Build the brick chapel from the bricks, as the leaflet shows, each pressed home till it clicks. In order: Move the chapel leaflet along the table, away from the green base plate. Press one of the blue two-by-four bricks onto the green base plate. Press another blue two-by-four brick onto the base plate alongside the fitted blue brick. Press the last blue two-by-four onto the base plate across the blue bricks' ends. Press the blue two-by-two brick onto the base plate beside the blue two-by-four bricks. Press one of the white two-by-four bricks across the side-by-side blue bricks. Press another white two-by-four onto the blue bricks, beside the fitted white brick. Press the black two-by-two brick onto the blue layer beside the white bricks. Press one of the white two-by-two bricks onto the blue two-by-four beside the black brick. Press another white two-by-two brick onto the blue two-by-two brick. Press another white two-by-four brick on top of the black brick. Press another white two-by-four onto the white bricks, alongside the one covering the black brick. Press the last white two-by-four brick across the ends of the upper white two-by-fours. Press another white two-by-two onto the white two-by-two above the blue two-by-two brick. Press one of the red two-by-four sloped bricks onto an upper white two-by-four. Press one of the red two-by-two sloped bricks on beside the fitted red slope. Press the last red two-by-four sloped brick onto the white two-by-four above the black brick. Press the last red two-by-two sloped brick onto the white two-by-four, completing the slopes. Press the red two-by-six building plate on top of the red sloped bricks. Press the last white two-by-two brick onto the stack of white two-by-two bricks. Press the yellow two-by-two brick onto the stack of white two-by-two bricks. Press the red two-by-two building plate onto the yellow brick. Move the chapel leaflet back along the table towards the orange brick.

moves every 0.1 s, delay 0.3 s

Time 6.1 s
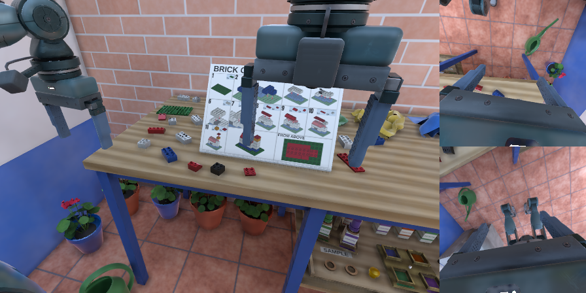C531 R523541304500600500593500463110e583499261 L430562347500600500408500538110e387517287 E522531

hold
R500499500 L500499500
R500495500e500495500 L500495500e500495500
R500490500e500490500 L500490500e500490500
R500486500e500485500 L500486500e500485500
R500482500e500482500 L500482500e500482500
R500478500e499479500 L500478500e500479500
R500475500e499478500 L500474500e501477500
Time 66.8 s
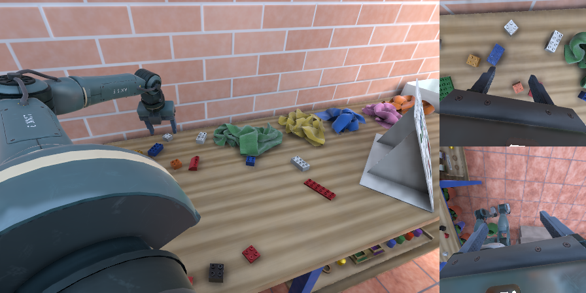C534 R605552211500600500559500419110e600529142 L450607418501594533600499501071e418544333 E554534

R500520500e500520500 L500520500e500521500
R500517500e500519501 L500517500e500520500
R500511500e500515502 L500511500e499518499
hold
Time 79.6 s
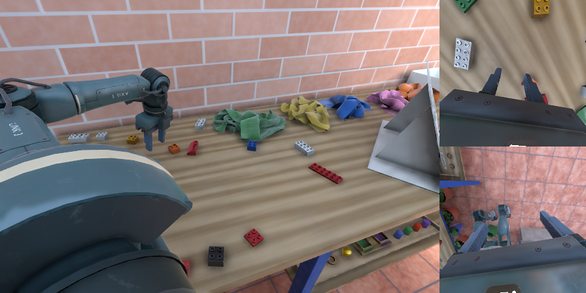C534 R605551211500600500559500419110e600527142 L450605396482598511552500585047e414545330 E554534

L541500507498518498500
L542500506498518498500
L541500506498518498500
L541500506497519498500
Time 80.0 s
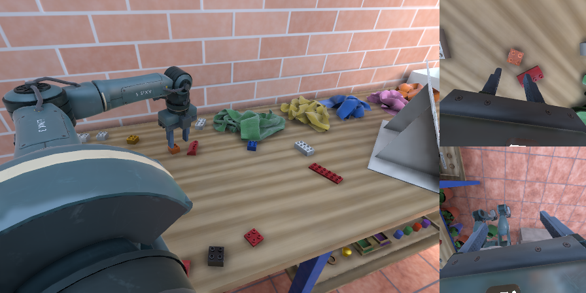C534 R605551211500600500559500419110e600527142 L471605399490599512576500565047e425548340 E554534

L541500506497519498500
L542500506498518499500
L541500506498518499500
L541500506497519499500
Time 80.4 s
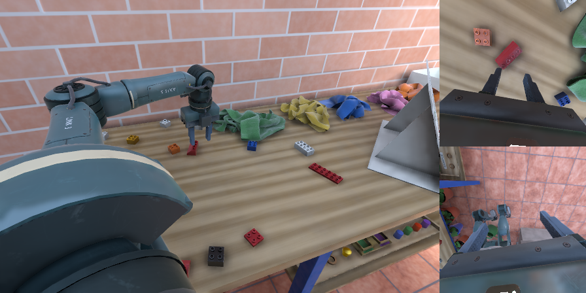C534 R605551211500600500559500419110e600527142 L487605401495599510590500544047e434550345 E554534

L541500506497518499500
L541500506497518499500e541499510
L541500506498518500500
L540501506498518500500
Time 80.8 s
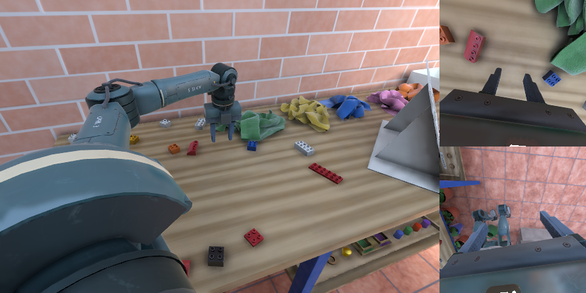C534 R605551211500600500559500419110e600527142 L505605404498600507599500517047e449552351 E554534

L537504505498518500500
L525507504498513500500
L513510502499508500500
L504508501500504500500
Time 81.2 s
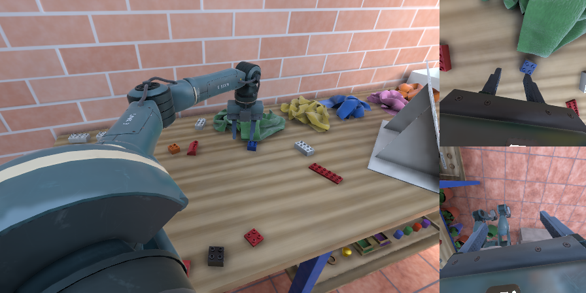C534 R605551211500600500559500419110e600527143 L523605407500600502599500490047e468552354 E554534

hold
hold
L500500500
L500501500
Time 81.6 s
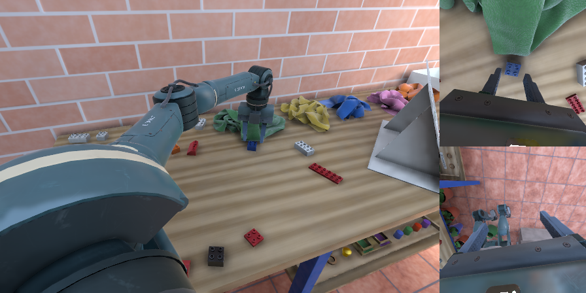C534 R605551211500600500559500419110e600527142 L530608408500600500597500475047e478554354 E554534

L500508501
L500514503
L500516502
L500513501
L499507500
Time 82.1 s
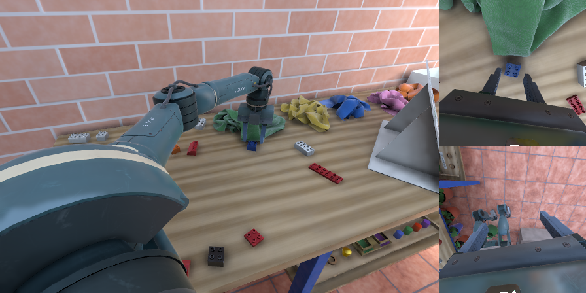C534 R605551211500600500559500419110e600527143 L530610408500600500597500475047e478554354 E554534

hold
L500500500
L500500500500500500460
L500500500500500500460
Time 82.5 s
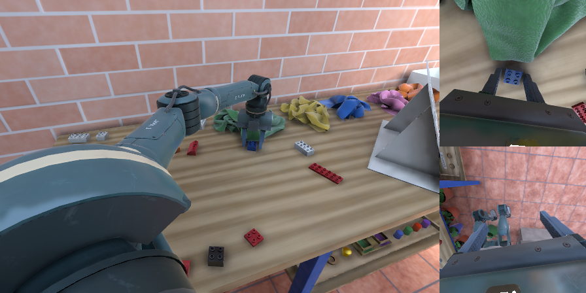C534 R605551211500600500559500419110e600527142 L530615408500600500597500475047e479556353 E554534

L500500500500500500460
L500500500500500500463
hold
hold
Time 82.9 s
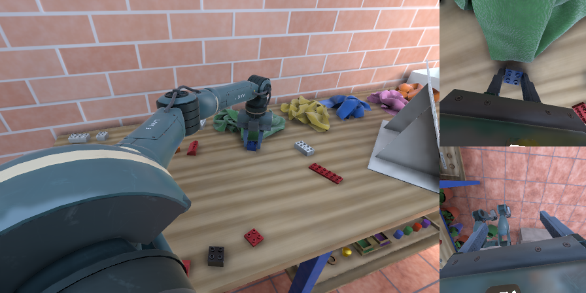C534 R605551211500600500559500419110e600527142 L530615408500600500597500475031e479556353 E554534

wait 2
L490490498500503500500
L478482496500506500500
L463484495500508499500
L453493493500509500500
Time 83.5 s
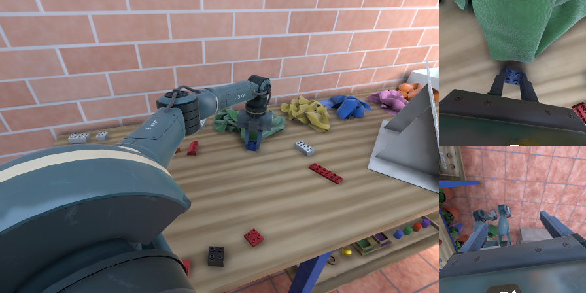C534 R605551211500600500559500419110e600527142 L528614408500600500596501474030e476556354 E554534

L448497492499510500500
L447497492499511500500
L448497492500511500500
L448497491500510500500
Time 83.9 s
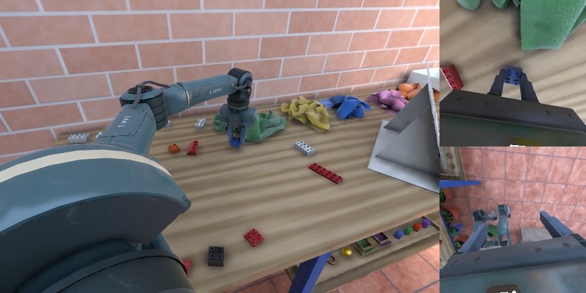C534 R605551211500600500559500419110e600527142 L512609406500600501593500463030e461554353 E554534

L448496492500510500500
L448497492499510500500
L448497492500510501500
L448497492500510501500
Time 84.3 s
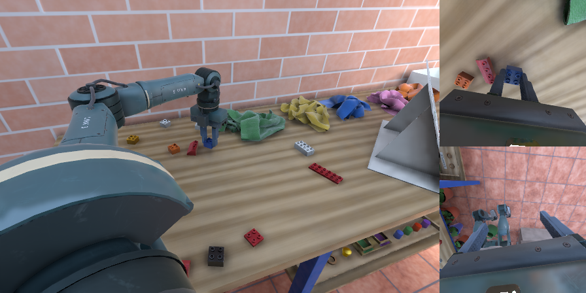C534 R605551211500600500559500419110e600527142 L489608402500600501586500448030e440551348 E554534

L448497492500510500500
L447497492500510500500e471494476
L448497491500511500500
L448497491499511500500
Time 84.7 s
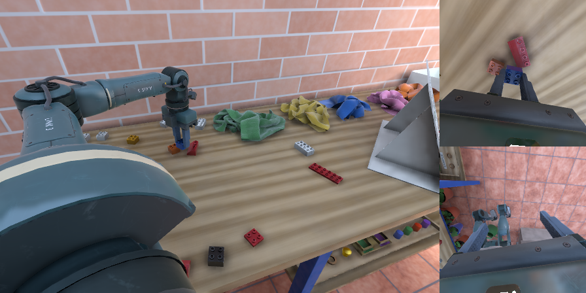C534 R605551211500600500559500419110e600527142 L467607399500600501577500436030e424547339 E554534

L447497492499510501500
L447497492500510501500
L448497492500510500500e484498478
L448497492500510500500e486500479
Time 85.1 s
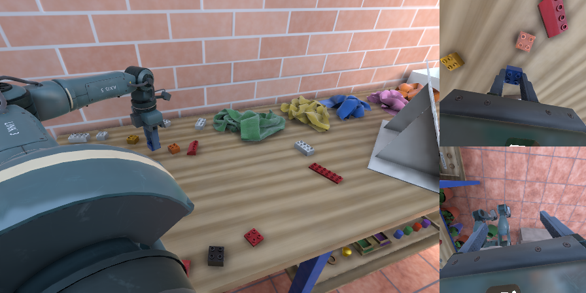C534 R605551211500600500559500419110e600527143 L441605394500600500564500423030e411543326 E554534

L448497492500510501500e489499483
L448497491500510501500
L452499492500510500500
L458501493500509500500
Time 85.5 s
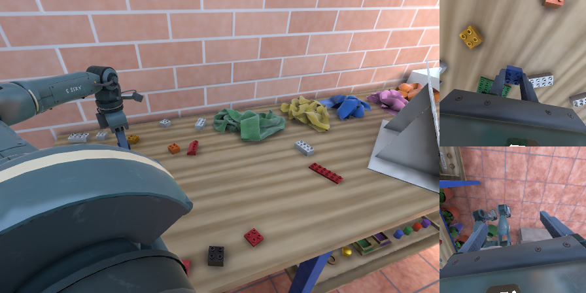C534 R605551211500600500559500419110e600527142 L421604391500600500553500415030e406543319 E554534

L472506496500506500500
L486510498500504501500
L495507500
hold
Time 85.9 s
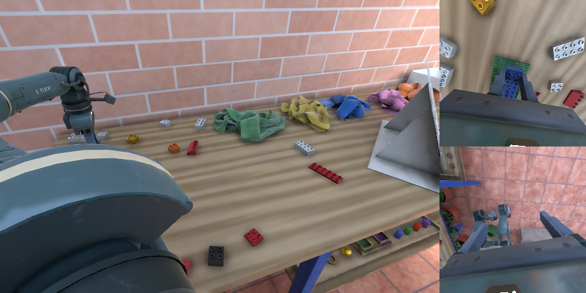C534 R605551211500600500559500419110e600527143 L400605388501600500541499409030e402542313 E554534

hold
L501500500
hold
L501502499500500499500
L500504499
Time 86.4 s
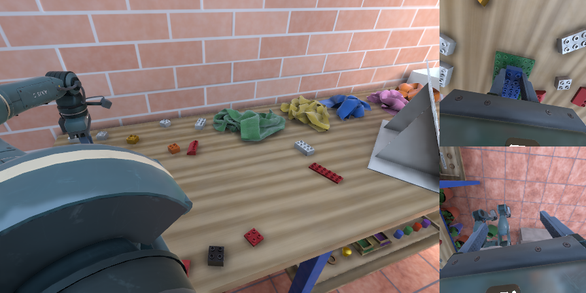C534 R605551211500600500559500419110e600527143 L399607388500600500539500408030e402542313 E554534

L500508499
L500511500
L499511500
L499509499
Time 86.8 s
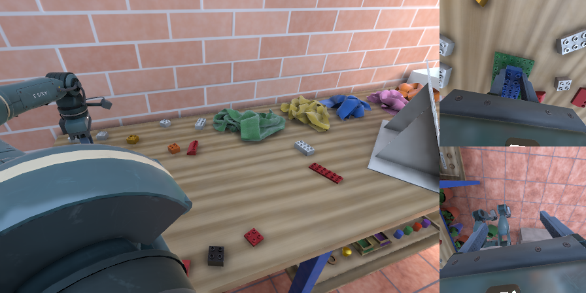C534 R605551211500600500559500419110e600527143 L399608388500600500539500408030e402542313 E554534

L499506500
L500504500
L500503500e500504502
L500503500e500504502
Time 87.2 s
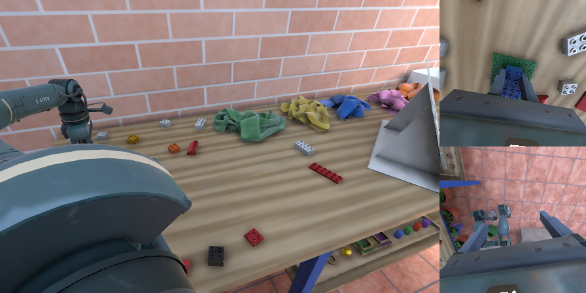C534 R605551211500600500559500419110e600527143 L399612387501600500539500408030e403543314 E554534

L500506500e500503502
L500509500e500503502
L500512500
L500515500
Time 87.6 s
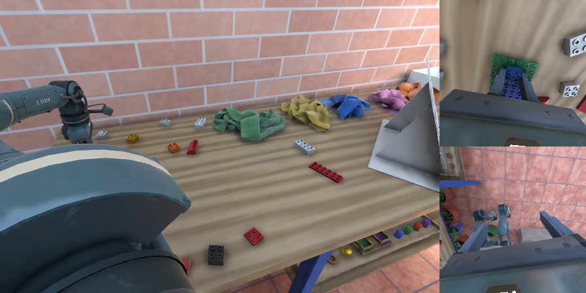C534 R605550211500600500559500419110e600526143 L399612388501600500539500408030e402544314 E554534

L500516500
L500515500
L500509500
L500503500
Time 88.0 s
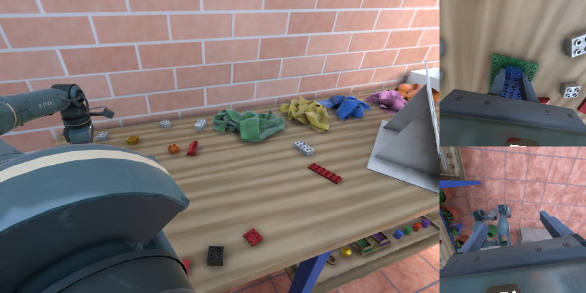C534 R605552211500600500559500419110e599527143 L398614388500600500539500408030e402545315 E554534

L500502500
hold
hold
hold
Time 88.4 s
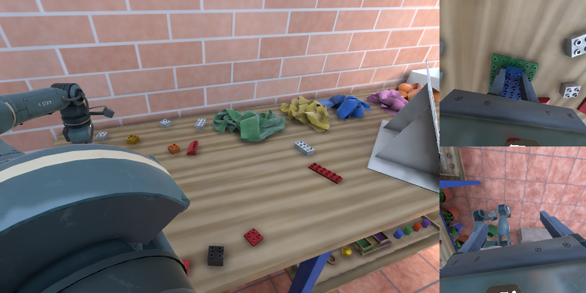C534 R605551211500600500559500419110e600527143 L399614387500600500539500408030e403545314 E554534

L500502500500500500510
L500502500500500500509
hold
hold
L500493500500499499500
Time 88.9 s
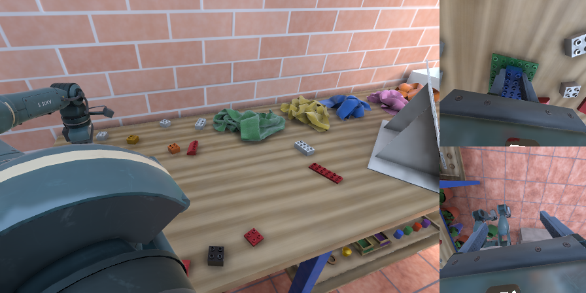C534 R605551211500600500559500419110e600527143 L399614387500600499539499408036e403545314 E554534

L499482501501496497500
L496479504502492495540
L493484509504488493500
L490491513505485492500
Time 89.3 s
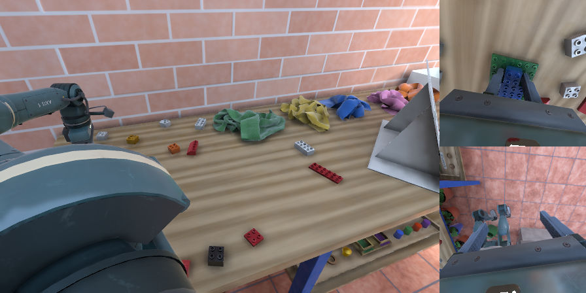C534 R605551211500600500559500419110e600527142 L399614387501600500539499408039e403544314 E554534

L488496516506484492500
L487498516506484492500
L486499516507484492500
L486499517507483493500e502511505
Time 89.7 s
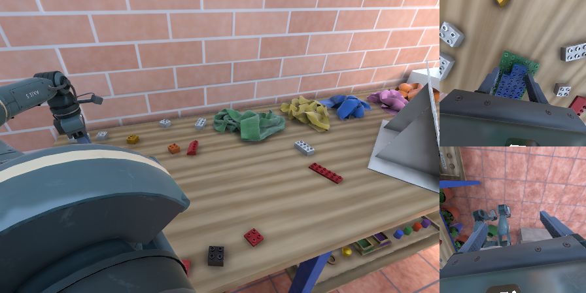C534 R605551211500600500559500419110e600527143 L396606391510599506554499416061e403544314 E554534

L486499517508483493500
L485499517508484494500
L484498516509484495500
L485498517509484495500
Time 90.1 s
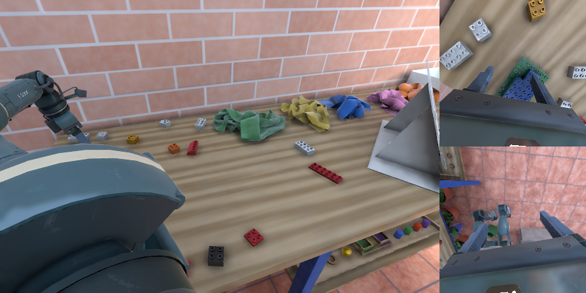C534 R605551211500600500559500419110e600527143 L390605399519596521575499434079e404549317 E554534

L484498517509483495500
L485499518510484496500
L483498517510484497500
L483498516510483497500
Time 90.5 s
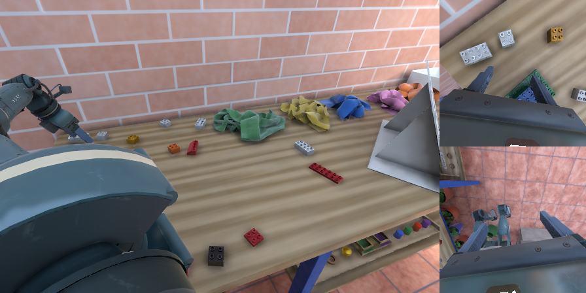C534 R605551211500600500559500419110e600527143 L383605407520590538589499455079e405552319 E554534

L483498516510483498500
L483499516510484499500
L482500517510484499500
L484503514510485500500
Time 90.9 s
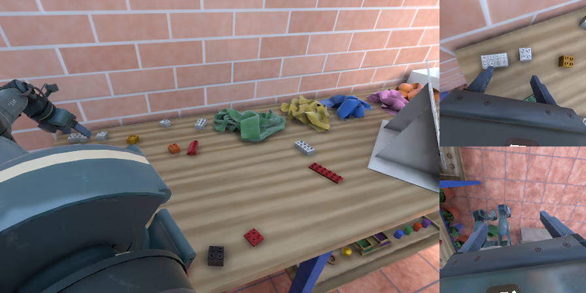C534 R605551211500600500559500419110e600527143 L376604414513582555598499478079e405554318 E554534

L489507510508487501500
L493508506506491500500
L497505503503496500500
hold
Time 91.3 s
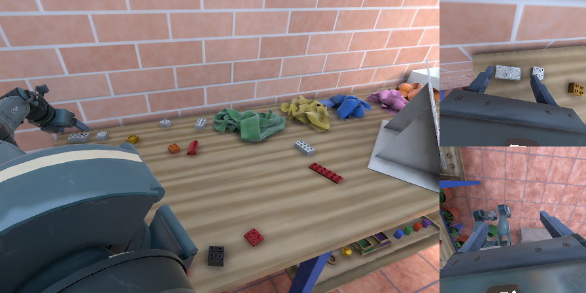C534 R605551211500600500559500419110e600527142 L369605421499573568600500501079e405557317 E554534

hold
hold
L501508501
L502516502499501501500
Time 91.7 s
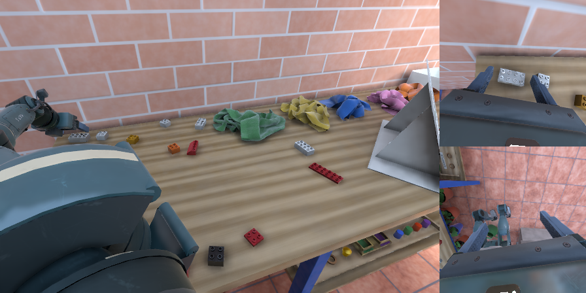C534 R605551211500600500559500419110e600527143 L368606422495570571600499507079e405558317 E554534

L502518502
L501515500
L500508499
hold
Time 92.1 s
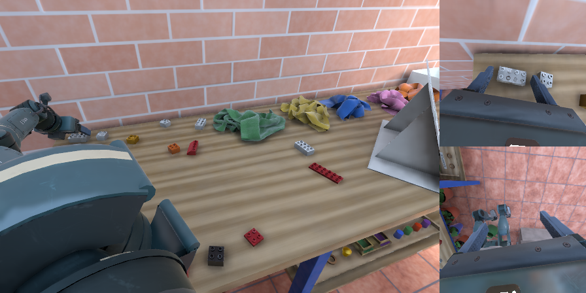C534 R605551211500600500559500419110e600527142 L369611423495571570600500506079e406559318 E554534

hold
L500500500500500500460
L500500500500500500460
L500500500500500500460
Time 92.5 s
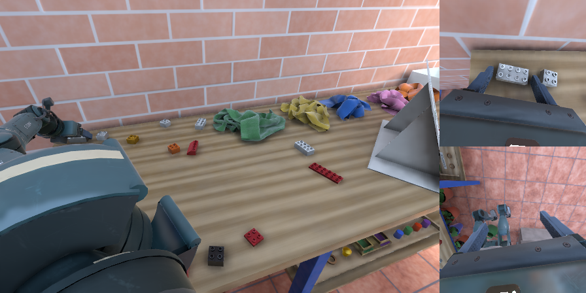C534 R605551211500600500559500419110e600527143 L369614422495571570600500506079e407561319 E554534

L500500500500500500460
L500500500500500500490
L500500500500500500490
L500500500500500500490
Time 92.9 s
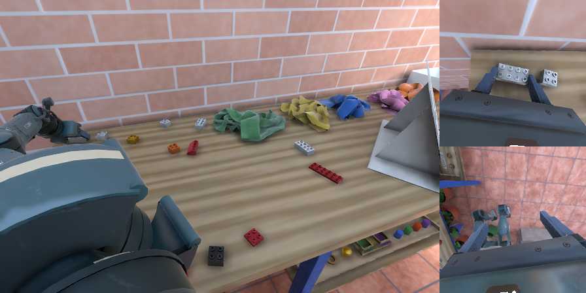C534 R605551211500600500559500419110e600527143 L369614422495571570600500506062e407561319 E554534

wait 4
L498491500500494500500
L497482500500488500500e492482490
L496477499500484500500e492476492
L496478498501482500500
L496479497501482500500
L494479496501482500500
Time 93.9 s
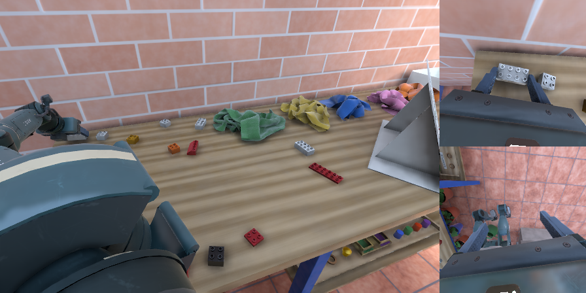C534 R605551211500600500559500419110e600527143 L368610422489571569599500515062e405558317 E554534

L492481493500481500500
L491484490500481499500
L488490485501481499500e500486498
L486495482501481500500
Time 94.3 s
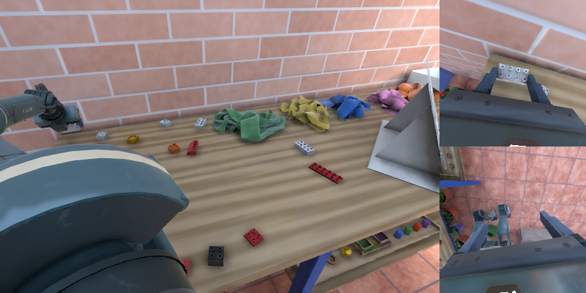C534 R605551211500600500559500419110e600527143 L365601421471571564591501541062e403544316 E554534

L489498480500481500500
L495500479500481500500
L500501478500481500500
L504502477500481499500
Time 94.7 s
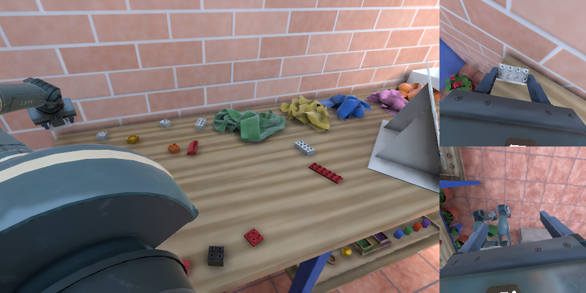C534 R605551211500600500559500419110e600527143 L360596413452571552574501567062e404535315 E554534

L507502478500481499500
L510502480500481500500
L511502481500481500500
L512502481500481500500e502501504
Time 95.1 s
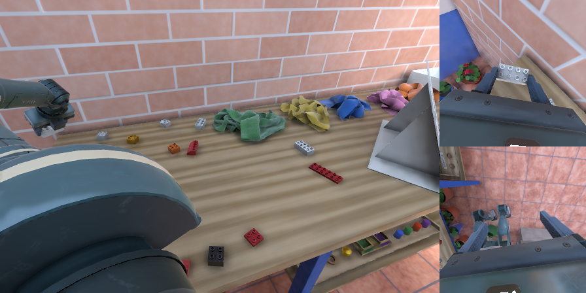C534 R605551211500600500559500419110e600527143 L360597405441571538555501584062e405532314 E554534

L513502481500481500500
L513502481500482499500
L513502481500482499500
L513502481500481500500
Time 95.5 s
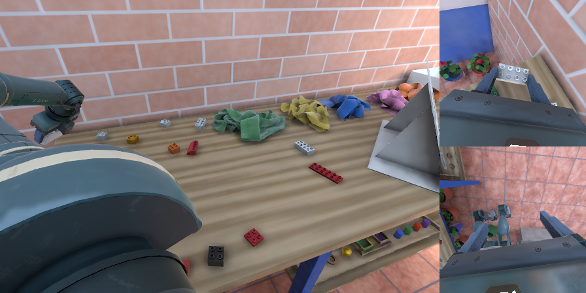C534 R605551211500600500559500419110e600527143 L365597395431570518525500597062e406530316 E554534

L514504482499481500500
L514505482499481500500
L513507482500481500500
L513510483500482500500
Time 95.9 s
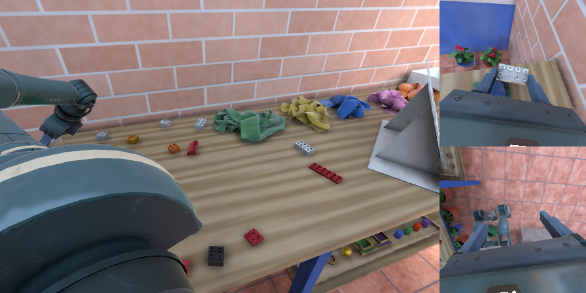C534 R605551211500600500559500419110e600527143 L371598387429570498497500600062e408530319 E554534

L509513488500484500500
L505514493500488500500
L502509497500493500500
hold
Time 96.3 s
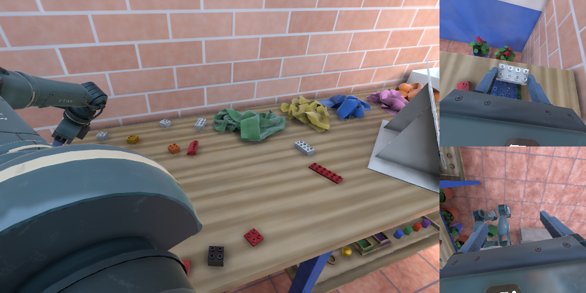C534 R605551211500600500559500419110e600527143 L376601379432570479470500596062e410533323 E554534

L500500500
hold
hold
L500502500500500499500
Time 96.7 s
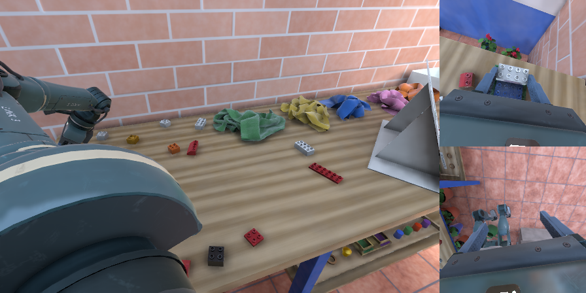C534 R605551211500600500559500419110e600527143 L377605378434570473462500592062e411535325 E554534

L500504501499500499500
L500505501
L500505500
L500503500
L500503500
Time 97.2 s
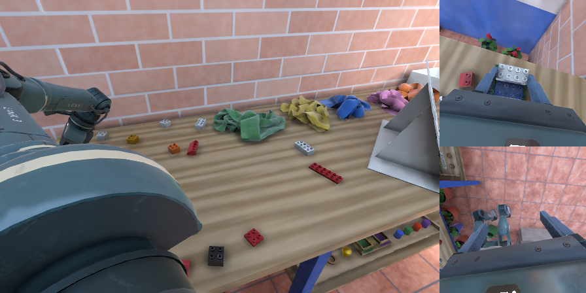C534 R605551211500600500559500419110e600527142 L377606378435571472462501592062e412535325 E554534

L499505500501500499500
L499509499501500498500
L498512499501500497500
L497514499501500496500
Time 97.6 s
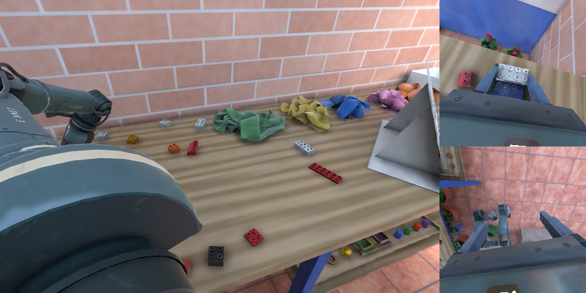C534 R605551211500600500559500419110e600527143 L377607378435570472462501592062e412536326 E554534

L498514500
L499513501
L501508501500500499500e498503497
L502503502500500500500
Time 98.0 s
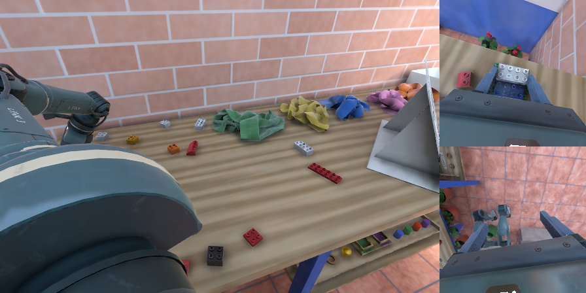C534 R605552211500600500559500419110e599527143 L376608378436571472461501592062e411536327 E554534

L502501502
hold
L501501500500501500500
hold
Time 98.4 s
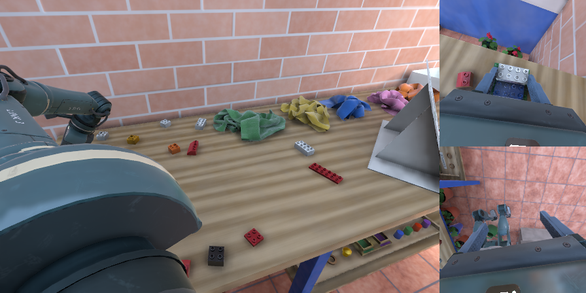C534 R605551211500600500559500419110e600527143 L377608378435571472461501592062e412537326 E554534

hold
hold
L500501500500500500510
L500501500500500500509
hold
